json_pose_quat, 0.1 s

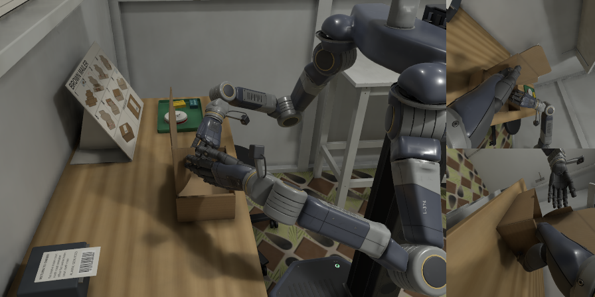R 505 -117 20, 52 16 -84, 0 98 19, 4, tips 12 40 120, 21 58 124, 4 60 124, -13 61 121, -27 64 109. L 451 93 201, -23 -97 5, -92 23 30, 31, tips 56 -104 74, 27 -144 97, 4 -156 98, -18 -143 100, -40 -123 86. Base. Camera 595 849 678, -14 -84 -53, -99 16 0
{"right": {"position": [0.505, -0.117, 0.020], "rotation": [0.268, 0.026, 0.959, 0.090], "gripper": 0.004, "thumb": [0.012, 0.040, 0.120], "index": [0.021, 0.058, 0.124], "middle": [0.004, 0.060, 0.124], "ring": [-0.013, 0.061, 0.121], "little": [-0.027, 0.064, 0.109]}, "left": {"position": [0.451, 0.093, 0.201], "rotation": [0.629, 0.508, -0.468, 0.357], "gripper": 0.031, "thumb": [0.056, -0.104, 0.074], "index": [0.027, -0.144, 0.097], "middle": [0.004, -0.156, 0.098], "ring": [-0.018, -0.143, 0.100], "little": [-0.040, -0.123, 0.086]}, "base": [0.000, 0.000, 0.000]}

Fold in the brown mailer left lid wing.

{"right": {"position": [0.509, -0.115, 0.005], "rotation": [0.266, 0.026, 0.960, 0.082], "gripper": 0.000, "thumb": [0.018, 0.057, 0.114], "index": [0.020, 0.046, 0.119], "middle": [0.004, 0.056, 0.122], "ring": [-0.012, 0.058, 0.120], "little": [-0.027, 0.063, 0.109]}, "left": {"position": [0.468, 0.069, 0.200], "rotation": [0.622, 0.516, -0.463, 0.363], "gripper": 0.030, "thumb": [0.056, -0.103, 0.074], "index": [0.027, -0.143, 0.096], "middle": [0.004, -0.152, 0.103], "ring": [-0.018, -0.144, 0.098]}}
